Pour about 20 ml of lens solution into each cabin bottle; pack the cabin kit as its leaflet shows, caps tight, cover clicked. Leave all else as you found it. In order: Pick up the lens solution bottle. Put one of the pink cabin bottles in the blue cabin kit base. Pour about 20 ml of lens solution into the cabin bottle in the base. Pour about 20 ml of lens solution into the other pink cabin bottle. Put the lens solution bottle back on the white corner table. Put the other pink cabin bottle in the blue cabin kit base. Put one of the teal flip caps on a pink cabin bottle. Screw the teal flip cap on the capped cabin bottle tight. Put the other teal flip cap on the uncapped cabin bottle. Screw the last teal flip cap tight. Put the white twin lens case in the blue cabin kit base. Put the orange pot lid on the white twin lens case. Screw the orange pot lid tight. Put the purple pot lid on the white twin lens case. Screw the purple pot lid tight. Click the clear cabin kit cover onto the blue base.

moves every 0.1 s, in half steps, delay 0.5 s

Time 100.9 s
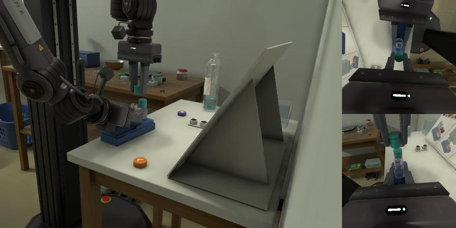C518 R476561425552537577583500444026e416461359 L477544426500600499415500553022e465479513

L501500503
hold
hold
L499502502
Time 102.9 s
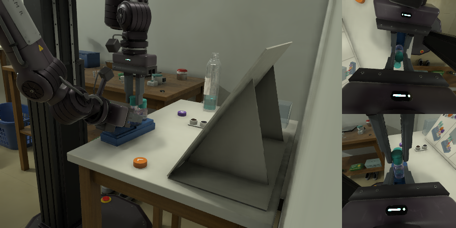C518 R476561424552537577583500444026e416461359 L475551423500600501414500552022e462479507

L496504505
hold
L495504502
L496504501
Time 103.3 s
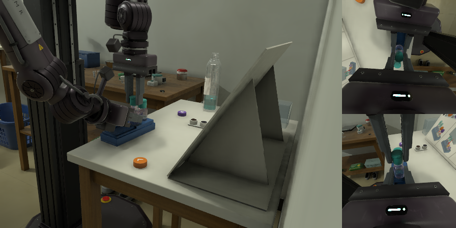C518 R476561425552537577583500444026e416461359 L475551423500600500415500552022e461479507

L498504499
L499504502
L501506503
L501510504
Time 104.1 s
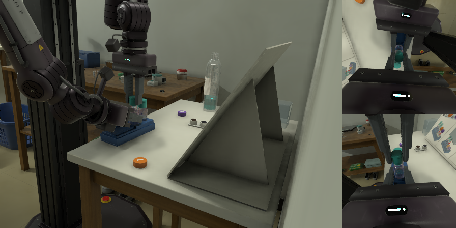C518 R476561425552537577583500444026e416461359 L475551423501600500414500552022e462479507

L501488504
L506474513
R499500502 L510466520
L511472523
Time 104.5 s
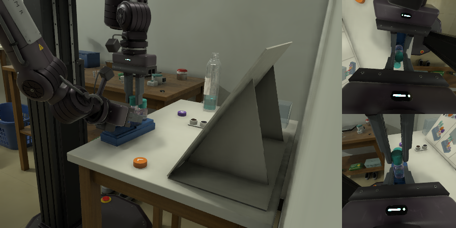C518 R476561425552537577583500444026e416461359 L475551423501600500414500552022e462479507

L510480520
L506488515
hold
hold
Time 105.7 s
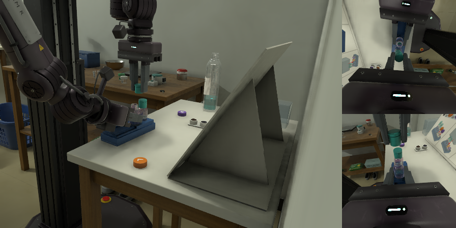C518 R476561425552537577583500444026e416461359 L478543427501600500414500552022e466479513

L487516483
L486522485500498500500
L493520491
L498514499
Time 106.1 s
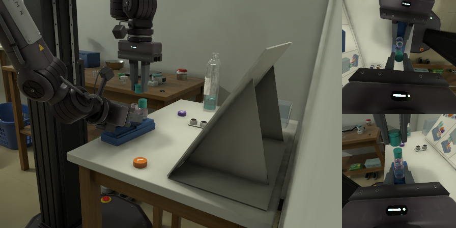C518 R476561425552537577583500444026e416461359 L478544427501600500414500552022e466479512

L499508504
hold
hold
hold
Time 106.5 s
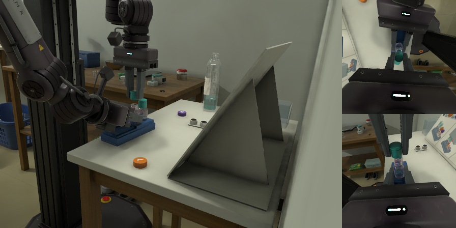C518 R476561425552537577583500444026e416461359 L475548423500600500414500551022e463479508

hold
L501500503
hold
L501498503
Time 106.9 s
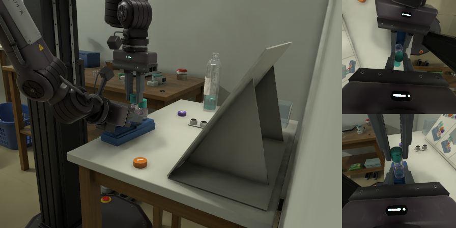C518 R476561425552537577583500444026e416461359 L475549423500600500414500550022e462479508

hold
hold
L499500502
hold
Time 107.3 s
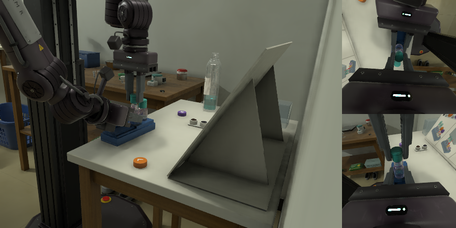C518 R476561425552537577583500444026e416461359 L476549423500600500414500550022e462479508

L497504501
L497506501e497498503
L497508501e497498503
L499510502e492500499
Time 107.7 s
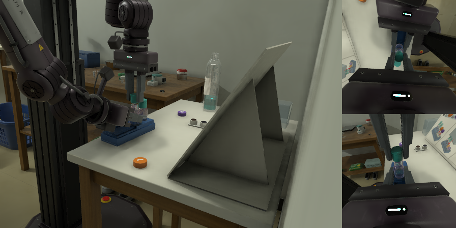C518 R476561425552537577583500444026e416461359 L476549423500600500414500551022e462479508

L499512502e491500497
L499514502e490500499
Le494500500
hold
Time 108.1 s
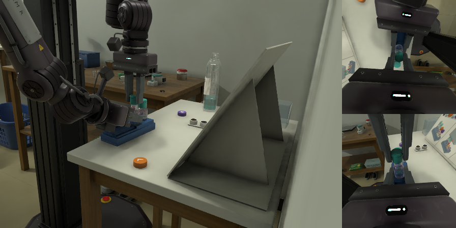C518 R476561425552537577583500444026e416461359 L475551423500600500414500551022e462479508

hold
L499506502
L499512502498504499500
L499508502498526499500
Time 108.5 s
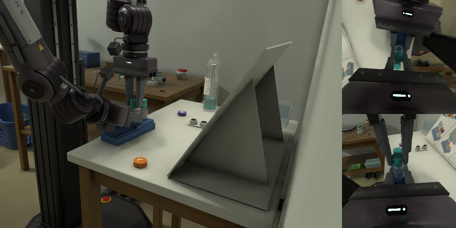C518 R476561425552537577583500444026e416461359 L475553423500600500414500550022e461479507

L499506502500554500500
L499506502500582500500
L499506502500602500500
L499506502500610500500
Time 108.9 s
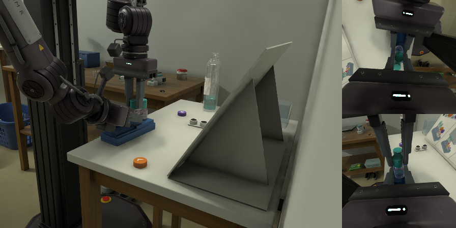C518 R476561424552537577583500444026e416461359 L475553423500600500414500551022e460479507

L499506502500614500500
L499506502498614499500
L499506502498612499500
L499506502500614500500
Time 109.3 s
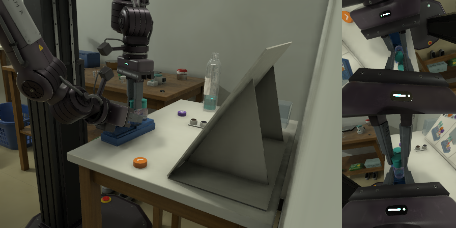C518 R476561424552537577583500444026e416461359 L475553423500600500447500585022e463479509

L499506502498614499500
L499506502498614499500
L499506502500614500500
L499506502498612499500e543498481
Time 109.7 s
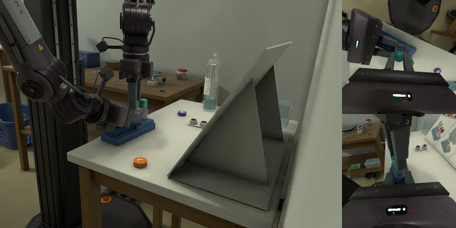C518 R476561424552537577583500444026e416461359 L475554423499600500540500592022e468479511

L499506502498612499500
L499506502498614499500
L499506502499610497500
L501506504499590497500
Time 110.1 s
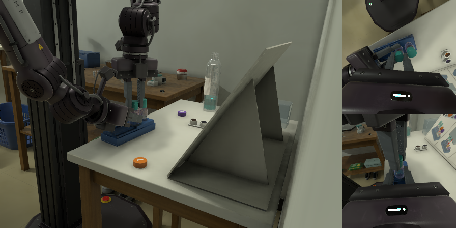C518 R476561424552537577583500444026e416461359 L475554423499600500592501539022e472479510

L501506504500568500510
L501506504500538500509
hold
hold
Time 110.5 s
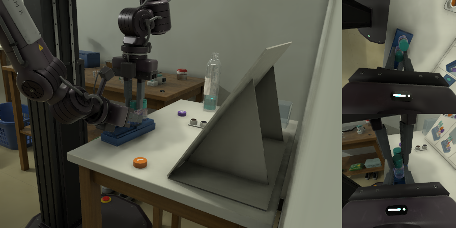C518 R476561424552537577583500444026e416461359 L475554422499600500590501456022e481478506

hold
L502500501
L502496501498498499500
L499486502500476500500
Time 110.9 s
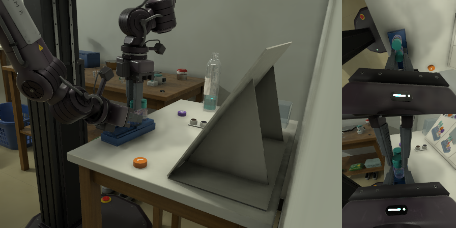C518 R476561424552537577583500444026e416461359 L475554423499600500564500423022e488477502

L499478502500448500500
L497474501500422500500
L499476504500402500500
L501486504500394500500
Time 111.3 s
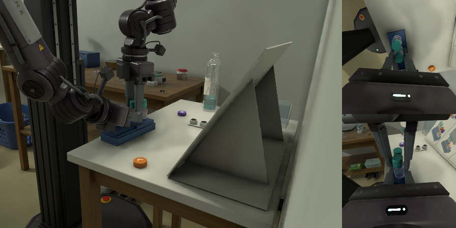C518 R476561425552537577583500444026e416461359 L475555423499600500564500424031e488477502

L501496503501394498500
L502498501501394498500
L499498502500394500500
L499498504500394500500
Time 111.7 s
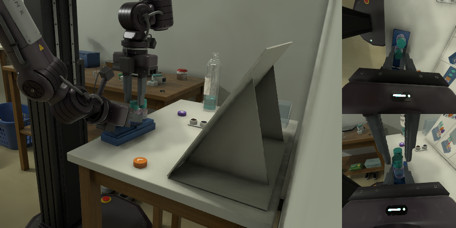C518 R476561425552537577583500444026e416461359 L475550422499600500592501461031e481478505

L499498504498394499500
L499500502498394499500
L501500503500394500500
L499498502500394500500
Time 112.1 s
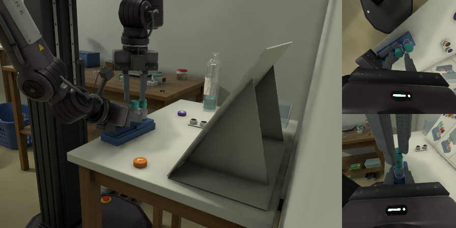C518 R476561425552537577583500444026e416461359 L475549423499600500586500551031e471479510

L499498502500394500500
L499498504500394500500
L499500504501394498500
L499502502501394498500
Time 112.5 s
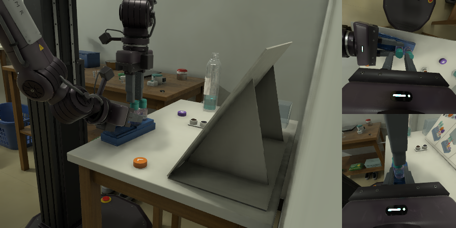C518 R476561425552537577583500444026e416461359 L475549423499600500521500598031e468479512

L499504502500394500500e488500487
L499516502500394500500
L501528503500398500500
L499522502500414500500
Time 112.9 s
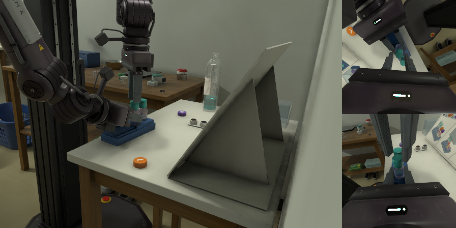C518 R476561425552537577583500444026e416461359 L475548423499600500450500587031e465479511

L497510503501436498500
L499502502501466498500
L501500503500490500469
L501500503
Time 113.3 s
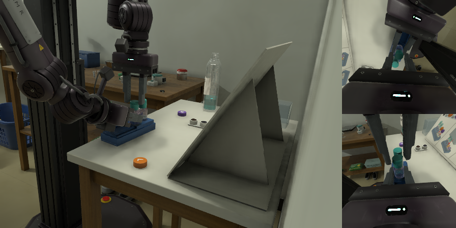C518 R476561425552537577583500444026e416461359 L475552423499600500401499513031e459479506

hold
hold
hold
hold
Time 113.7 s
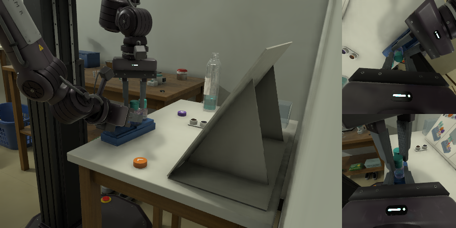C518 R476561425552537577583500444026e416461359 L475554423500600500402500482031e455478503

hold
hold
L499498502500526500500
L499498502498554499500
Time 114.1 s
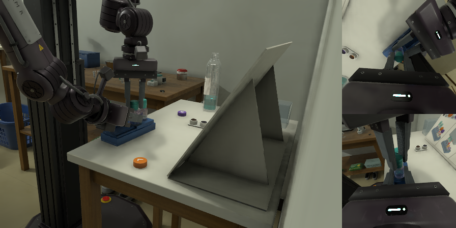C518 R476561425552537577583500444026e416461359 L475554423500600500402500483023e455478503

L499498502498578499500
L499500502500596500500
L499500502500604500500
L501498503498604499500
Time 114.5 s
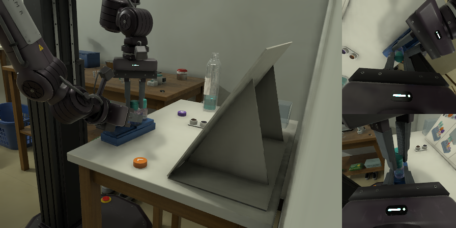C518 R476561425552537577583500444026e416461359 L475554423500600500400500491023e456478504

L501498503498604499500
L501500503499604497500
L499500502499604497500
L501500503500602500500
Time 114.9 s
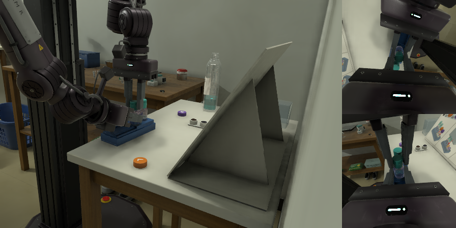C518 R476561425552537577583500444026e416461359 L475554423499600500418499557023e461479508

L502500501500604500500e528500499
L502500501498604499500
L502500501498604499500
L500500500498604499500
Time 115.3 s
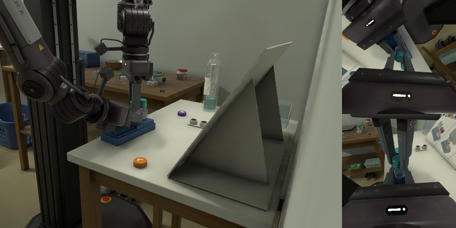C518 R476561425552537577583499444026e416461359 L475554423500600500485500599023e466479511

L500500500498604499500
L499500502500606500500
L500500500499606502500
L500500500499604502500e540496476
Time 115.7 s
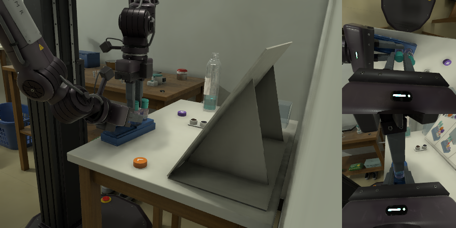C518 R477561425552537577583500444026e416461359 L475554423500600500553500585023e471479511

L498500499498604499500
L498500499498604499500
L498500499499604502500
L497498501499600502500
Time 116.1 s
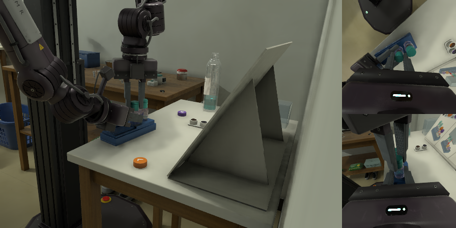C518 R477561425552537577583500444026e416461359 L475554423500600500598500520023e477479508

L497500501500586500500
L497500501500572500500
L497500501499554502500
L497500501499540502500
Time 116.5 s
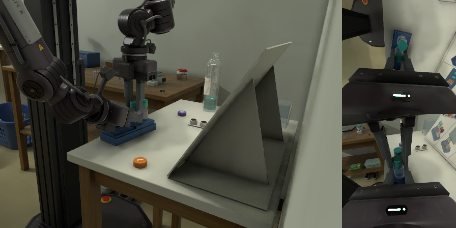C518 R477561424552537577583500444026e416461359 L475554423500600500582500442023e487477503

L499498502500526500500
L501498503500516500500
hold
hold
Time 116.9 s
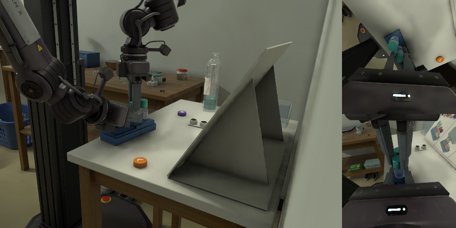C518 R477561424553537577582500443026e415461359 L475554423500600500534500406024e496474498

R499500504498498499516 L499498502502504501510
L499498502502504501508
hold
hold
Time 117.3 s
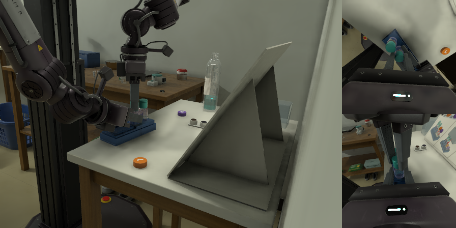C518 R477561424553537577582500443026e416461359 L475554423500600499518499402024e499472496

hold
hold
R497496501 L499496502
R486490485 L499476502
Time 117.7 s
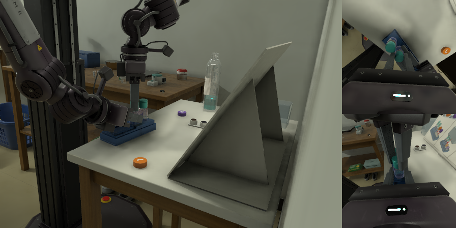C518 R476561424553537576582500443032e415461359 L475554423500600500518500402025e499472496

R474482464 L502454505498504499512
R462472445 L525444513496516494500
R453468429 L555448523495528490500
R448472418 L579476534498532489500
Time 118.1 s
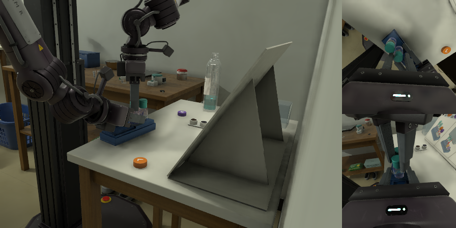C518 R476561425552537577583500444042e416461359 L475554423500600500517500401032e499472496

R447476414 L593508543498534489500
R447478414 L600516547496534486500
R448480418 L601510550496534486500
R458484437 L599506549498536487500
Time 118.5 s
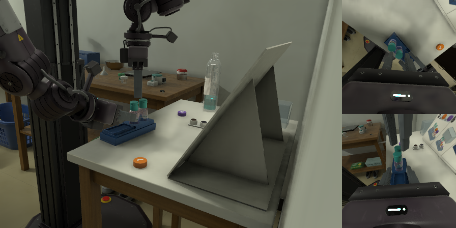C518 R470557415552537577583500444042e412456353 L479544424503600498508497400037e500472497

R474488459 L597506544498534487500
R488494481 L581530530498532487500
L562554517500528487500
L538552507501518492500
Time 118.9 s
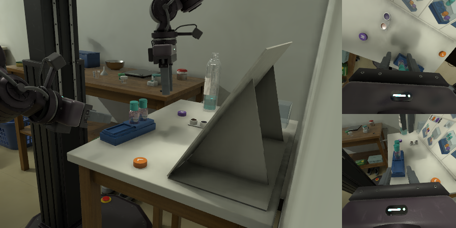C518 R457551393552537577583500444042e402445346 L503545435512599493478496402044e516462513

L515536499
L501522498
L497510501
hold
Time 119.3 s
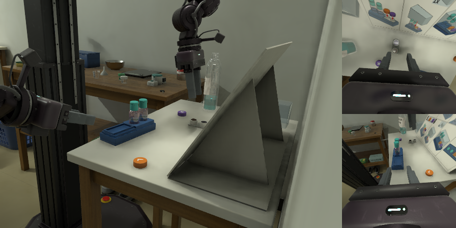C518 R453550387552537577583500444042e400443345 L521552441520597489455499411044e523454520

hold
hold
hold
hold
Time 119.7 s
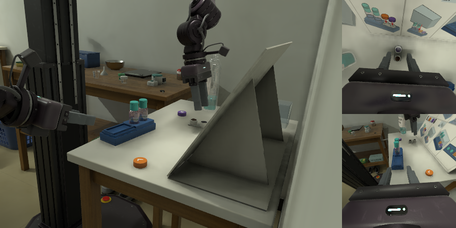C518 R453550387552537577583500444042e400443345 L524557441521597489452500412044e523454518

L504514501498500499494
L509530499
L510538497
L510538497501500498500
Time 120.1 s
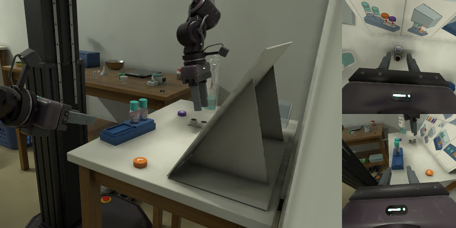C518 R453550387552537577583500444042e400443345 L524558441521597489452500412044e523455518

L507536498
L505526498
L504514501
hold
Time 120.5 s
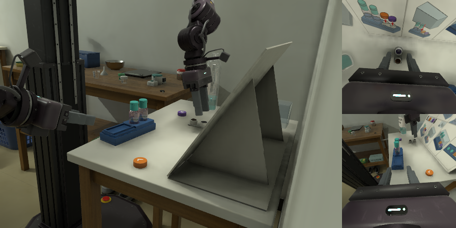C518 R453550387552537577583500444042e400443345 L525563440521597488452499412038e522456516

hold
L499498502500500500462
hold
hold
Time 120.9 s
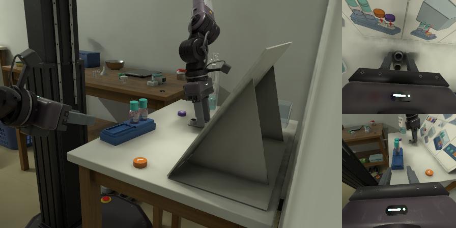C518 R453550387552537577583500444042e400443345 L527569439522597489452500412038e521458512

hold
hold
hold
hold
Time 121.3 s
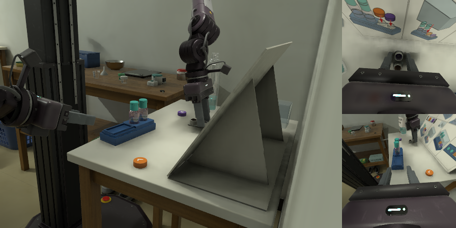C518 R453550387552537577583500444042e400443345 L527569439522597489452500412038e521458512

hold
hold
hold
L499478502
